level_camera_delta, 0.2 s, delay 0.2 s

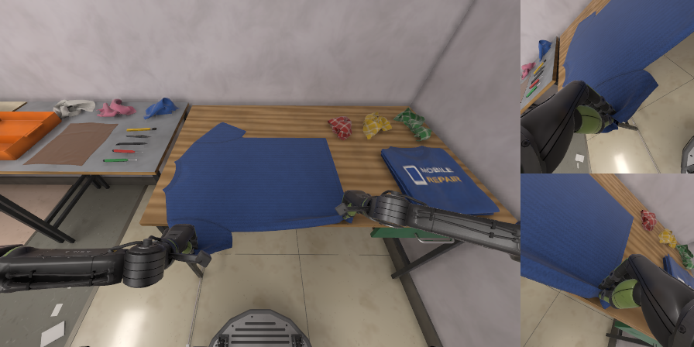R 285 589 346, 0 100 1, 1 -1 100, 0, tips 15 40 125, 22 51 126, 2 49 124, -13 47 121, -28 49 109. L -202 587 226, -1 100 -1, 0 -1 -100, 0, tips 13 -45 124, 23 -52 126, 2 -53 126, -12 -47 122, -27 -49 109. Base. Head 0 48. Camera 1399, 0 74 67, 100 0 0

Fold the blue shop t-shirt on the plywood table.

R500500484500500500500t505543475i496474487m503491495r500501500l500500500 L500500484500500500500t509462476i495526486m503514492r500500500l500500500 B500500500 E501500
